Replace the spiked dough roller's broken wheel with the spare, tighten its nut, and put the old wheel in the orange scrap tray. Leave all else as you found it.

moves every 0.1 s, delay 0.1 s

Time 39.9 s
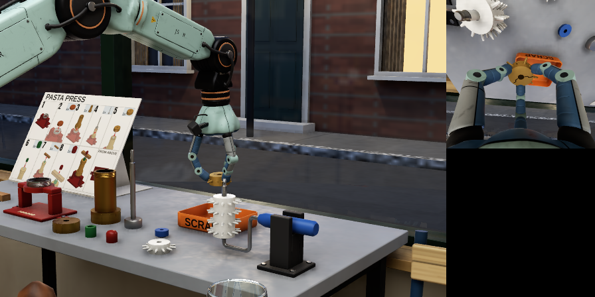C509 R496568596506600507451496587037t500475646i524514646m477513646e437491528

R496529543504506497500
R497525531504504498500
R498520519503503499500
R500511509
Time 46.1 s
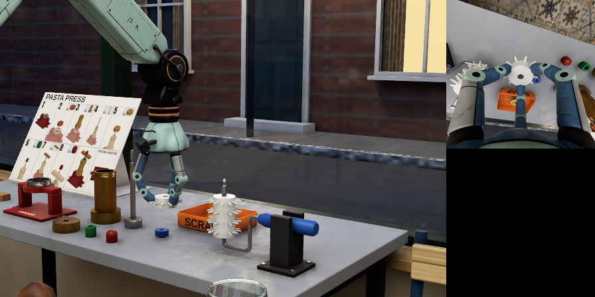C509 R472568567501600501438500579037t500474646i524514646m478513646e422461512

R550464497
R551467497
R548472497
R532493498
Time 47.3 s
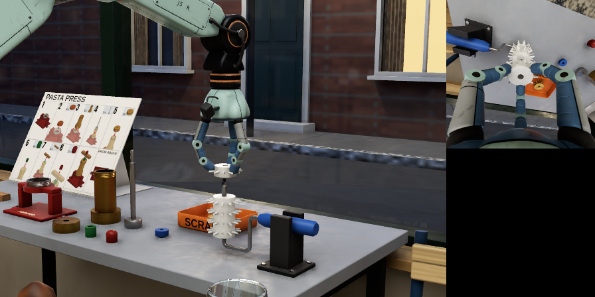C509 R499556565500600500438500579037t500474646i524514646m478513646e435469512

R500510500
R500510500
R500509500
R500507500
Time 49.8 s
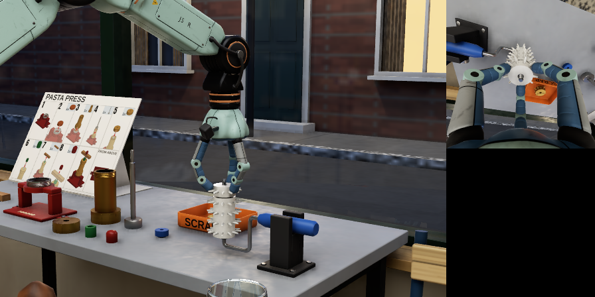C509 R499564565500600500438500579043t500471646i527515646m475515646e437472513

R495467505500497500500t500493500i505503500m493504500
R487467511500494500500
R474489522500489500500
R463515531499484500500
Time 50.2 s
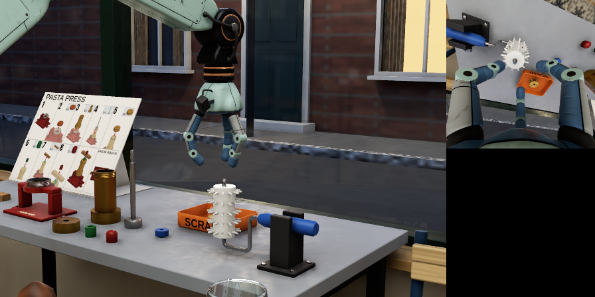C509 R493552570501600501431500572060t500462646i533519646m467519646e432467513

R458527536499481500500
R458529536500481500500
R458529536501481500500
R459532534501481501500
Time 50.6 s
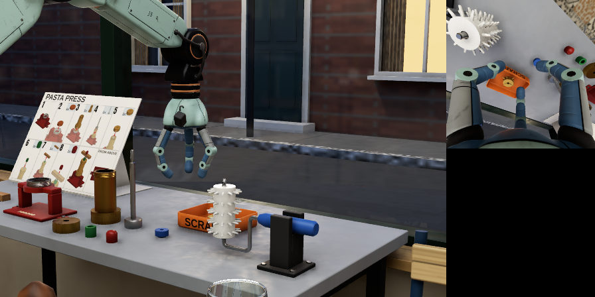C509 R475564586501600500413501549060t500462646i533519646m467519646e426471521

R470539525500481500500
R481547516500483500500
R491543507501487500500
R498531502501491500500
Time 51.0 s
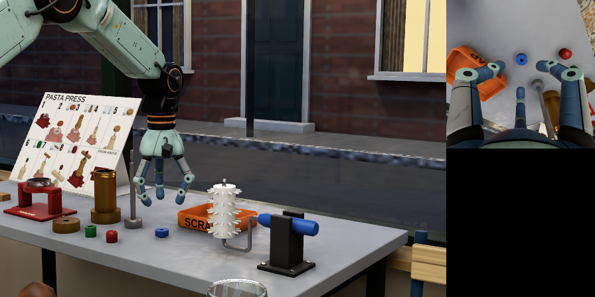C509 R466580594500600500404500528060t500462646i533519646m467519646e424477528

R500516499
hold
R500500500500500500500
hold
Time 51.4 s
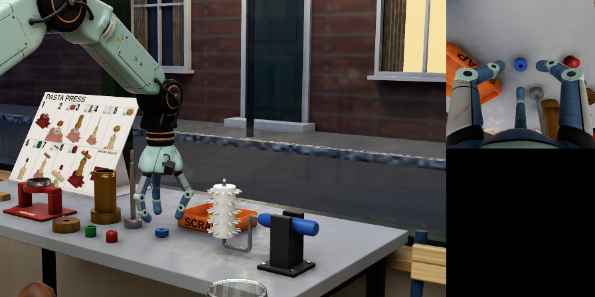C509 R465586594500600500403500523060t500462646i533519646m467519646e425481530

hold
R500507499t500504500i497498500m504498500
R500514498
R501518499t500504500i497498500m504498500
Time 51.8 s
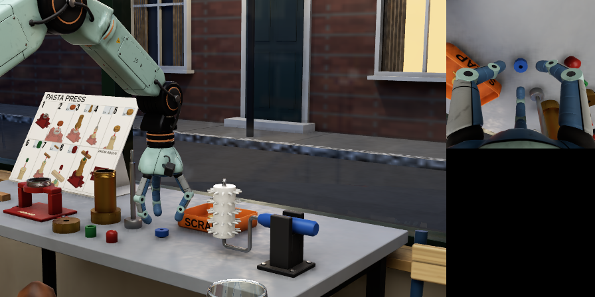C509 R465588594500600500403500523057t500464646i532518646m468518646e425481530

R501516500t500504500i497498500m504498500
R500513500t500504500i497498500m504498500
R500509500t500504500i497498500m504498500
Ri497498500
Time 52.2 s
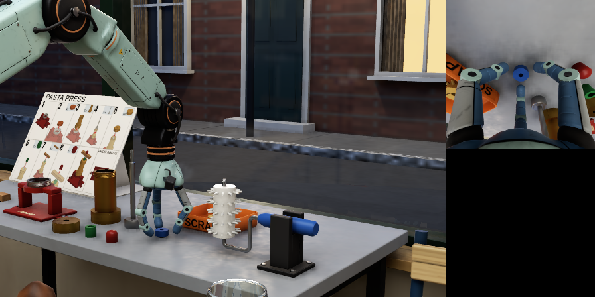C509 R466595594500600500403500523046t500470646i528516646m474516646e427485532

R500501500t500502500i497498500m504498499
Rm500499500
Rt500504499i495497499m506496498
Rt500504501i497498501m503498501
R500500500i497498501
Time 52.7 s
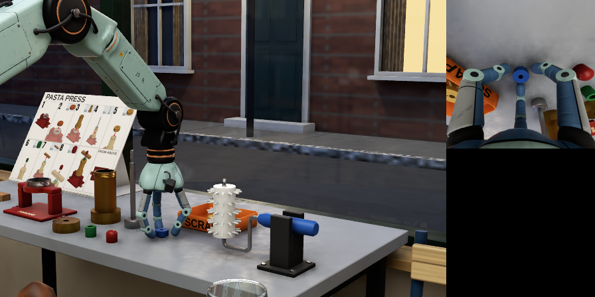C509 R466595594500600500403500523040t500472646i524514646m476514646e427486532

R500501500t500503501i497499501m502499501
Rt500505500i496498500m504498500
Rt500506500i495497500m505497500
Rt500506500i495497500
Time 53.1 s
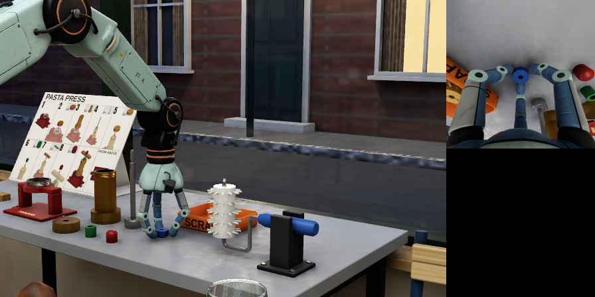C509 R466596594500600500403500523029t500478647i520512647m481511647e427486532

Rt500501500i498499500m500499500
R500499500t500505498i494496497m507496497
R500489500t500510495i488493493m513492493
R500476500t500512494i486492492m515492492
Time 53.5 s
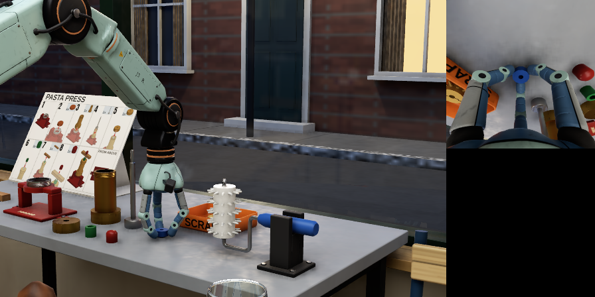C509 R466595594500600500403500523025t500480647i518511647m482510647e427485532

R501462499
R503453498500498500500
R511452491500493500500t500511495i487492493
R521456482500488500500t500512494i485491492m516491491
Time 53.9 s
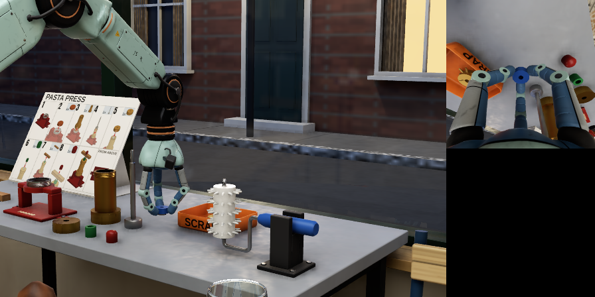C509 R467578593501600501402501520024t500481646i517510646m483510646e424475526

R531466474500482500500
R538475469499479500500
R540479467499477500500
R540479467499477500500
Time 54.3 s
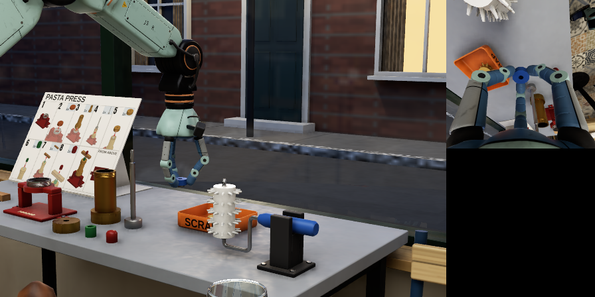C509 R479565583500600501400500497023t500481646i517510646m483510646e427471520

R539479468500478500500
R536483471500479500500
R526491479500484499500
R516499486499489499500
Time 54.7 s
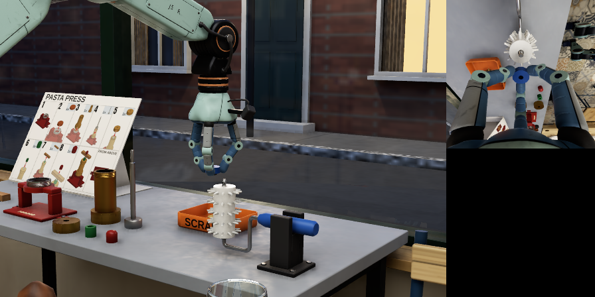C509 R497556568500600501408500461023t500481646i517510646m483510646e435469512

R507501494499494499500
hold
R500500500
hold
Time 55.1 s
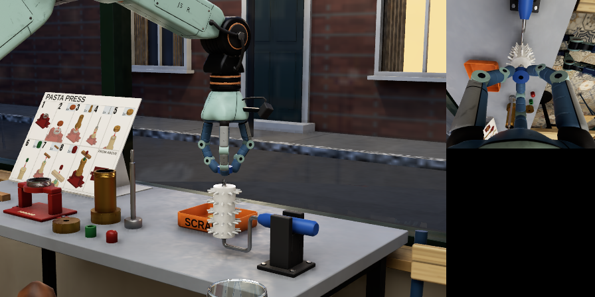C509 R499556565500600500411500455023t500481646i517510646m483510646e435469512

hold
R500502500
R499504500
R499506500
R499506500
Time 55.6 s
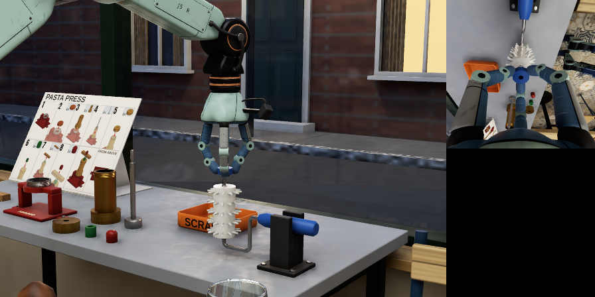C509 R499557565500600500411500455023t500481646i517510646m483510646e436470512

R500506500
R500505500
hold
hold
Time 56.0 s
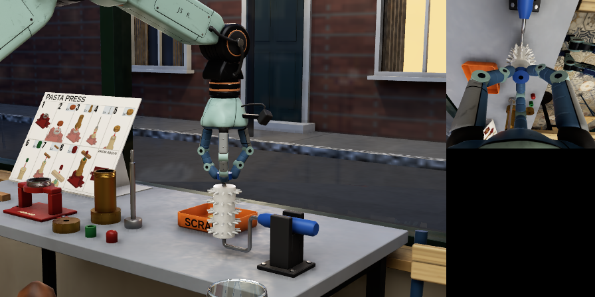C509 R499559565500600500411500455023t500481646i517510646m483510646e436470512

R500500500
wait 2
R500501500500501500500
R500503500500503500500
R500504500500505501500
R500503500500507501500
